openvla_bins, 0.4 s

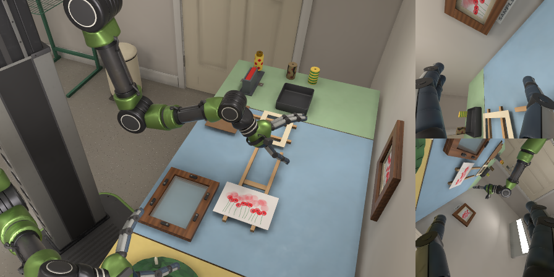R -122 241 860, 62 -47 64, -56 -83 -7, 126, tips 0 -79 143, 12 78 144, -12 78 144. L 272 3 1151, 96 15 23, -23 90 38, 126, tips 0 79 143, 12 -78 145, -12 -78 145. Base. Camera 1722, 0 -72 -69

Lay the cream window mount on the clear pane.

128 128 128 128 128 128 255 128 128 128 128 128 128 128 128 128 135 112 157 94 87 102 255 128 128 128 128 128 128 128 128 128 128 128 128
